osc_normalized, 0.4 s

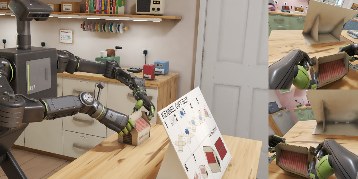R 518 22 69, 6 71 -71, 100 -8 0, 9, tips 17 30 106, 18 64 107, 6 44 74, -10 40 66, -22 39 60. L 525 151 70, -8 -70 -71, -99 11 0, 9, tips 17 -30 106, 18 -64 108, 6 -44 74, -10 -40 66, -21 -39 60. Base. Camera 1065 -1198 529, -38 90 -22, 92 40 3

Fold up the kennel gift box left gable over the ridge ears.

[0.003, 0.032, 0.006, -0.003, 0.003, -0.001, 0.80, -0.003, -0.006, -0.001, 0.002, 0.000, 0.006, 0.000, 0.000, 0.000, 0.000, 0.000, 0.000, 0.000, 0.000, 0.000, 0.000, 0.000, 0.000, 0.000, 0.000, 0.000, 0.81, 0.000, 0.000, 0.000, 0.000, 0.000, 0.000, 0.000, 0.000, 0.000, 0.000, 0.000, 0.000, 0.000, 0.000, 0.000, 0.000, 0.000, 0.000]
